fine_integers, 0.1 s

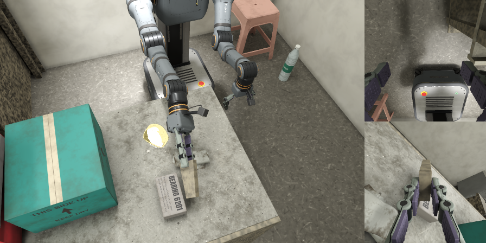R 902 -262 862, 95 -15 -28, 10 -69 71, 17. L 596 97 598, 0 0 -100, 0 -100 0, 106. Camera 1212 -388 1590, -52 18 -84, 32 95 1
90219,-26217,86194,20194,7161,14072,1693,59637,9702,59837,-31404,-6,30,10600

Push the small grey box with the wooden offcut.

90513,-26480,84138,20131,7184,14070,34,59643,9684,59835,-31406,-7,18,10600
